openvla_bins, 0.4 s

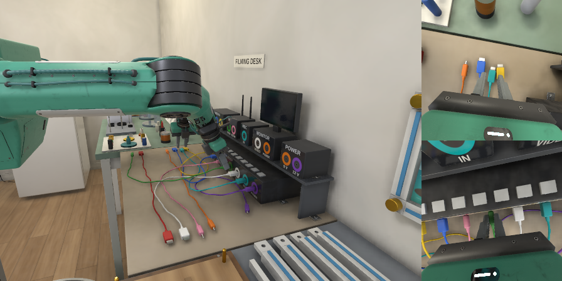R 53 91 915, 39 83 41, 35 27 -89, 12. L -137 18 1171, -15 75 65, 94 -10 33, 27. Camera 400, 1 -96 -29

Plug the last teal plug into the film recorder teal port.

136 127 130 128 128 128 0 128 128 127 128 128 128 62
